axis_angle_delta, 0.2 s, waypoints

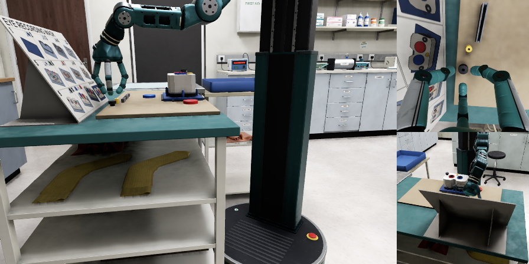R 503 -372 926, 0 0 -100, -35 94 0, 37, tips 0 -27 152, 23 13 152, -23 13 152. Base. Camera 1046 402 1014, -77 -58 -26, -60 80 -1

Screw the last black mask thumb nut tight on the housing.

position: 0.0 0.1 -0.6; rotation: 0.88 0.47 0.02 0.3; gripper: 3.6; thumb: 0.0 0.0 0.0; index: 0.0 0.0 0.0; middle: 0.0 0.0 0.0
base: 0.0 0.0 0.0
